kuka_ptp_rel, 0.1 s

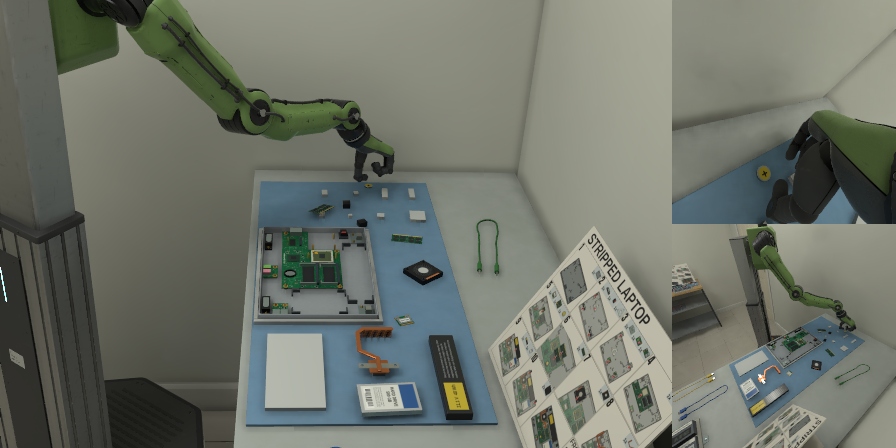R joints 31 15 48 -44 18, 634 -343 31, 0 -3 -100, 92 -38 1, 16, tips 18 25 107, 17 69 107, 6 43 74, -10 40 66. Torso joints 827. Base. Camera -979 -1325 978, 72 48 -49, 57 -82 4

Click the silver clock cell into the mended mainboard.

PTP_REL {A1 0.70, A2 -0.33, A3 -2.21, A4 1.63, A5 -0.17}
